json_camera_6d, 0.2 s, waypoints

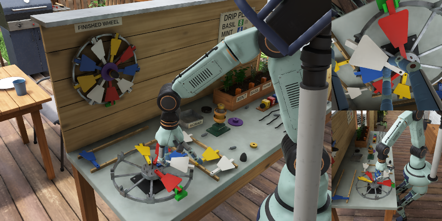R 13 179 1014, 0 87 49, -99 -8 14, 73, tips 0 -108 131, 11 6 148, -11 6 147. Base. Camera 1607, 0 -87 -49
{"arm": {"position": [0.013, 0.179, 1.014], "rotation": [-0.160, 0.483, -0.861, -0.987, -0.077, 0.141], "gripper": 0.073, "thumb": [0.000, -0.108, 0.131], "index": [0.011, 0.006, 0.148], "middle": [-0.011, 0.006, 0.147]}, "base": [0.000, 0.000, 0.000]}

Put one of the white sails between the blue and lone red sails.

{"arm": {"position": [0.014, 0.180, 1.015], "rotation": [-0.152, 0.483, -0.862, -0.988, -0.073, 0.133], "gripper": 0.058, "thumb": [0.000, -0.107, 0.131], "index": [-0.008, 0.005, 0.138], "middle": [0.008, 0.004, 0.137]}, "base": [0.001, 0.000, 0.000]}
